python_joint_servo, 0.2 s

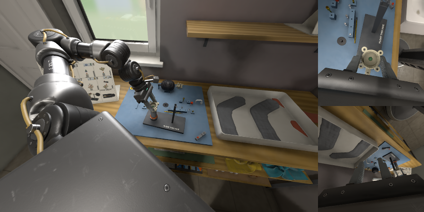R joints 117 50 -104 100 -61 35 69, 541 -244 1099, 6 55 -83, -99 11 0, 38. L joints 121 76 -120 141 -58 6 -90, 373 318 967, 19 -41 -89, -90 -43 0, 50. Torso joints 708. Base. Head 41 50. Camera 109 50 1400, 49 42 -76, 65 -76 0
right.servo_j([2.043, 0.874, -1.813, 1.751, -1.068, 0.608, 1.205])
right.gripper.move(0.038)
left.servo_j([2.113, 1.331, -2.090, 2.454, -1.017, 0.097, -1.564])
left.gripper.move(0.050)
torso.move(0.708)
base.move(0.000, 0.000, 0.000)
head.move(0.709, 0.865)

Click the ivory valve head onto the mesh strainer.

left.servo_j([2.112, 1.330, -2.090, 2.453, -1.016, 0.096, -1.564])
left.gripper.move(0.062)
head.move(0.707, 0.865)
